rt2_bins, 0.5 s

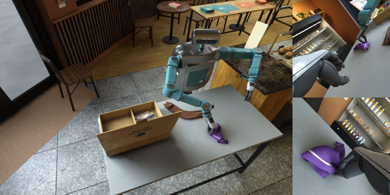R 650 -157 17, 4 0 -100, 100 8 4, 0, tips 15 36 126, 19 50 125, 5 49 125. L 544 209 152, 27 -21 -94, -73 58 -34, 30, tips 15 -25 124, 21 -69 126, 4 -69 125. Base. Camera 1232 -857 1162, -68 22 -70, 32 95 -2

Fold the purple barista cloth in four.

0 125 144 154 128 128 152 255 128 128 128 128 128 128 128 128 128 128 128 128 128 128 128 176 128 128 128 128 128 128 128 128 128 128 128 128
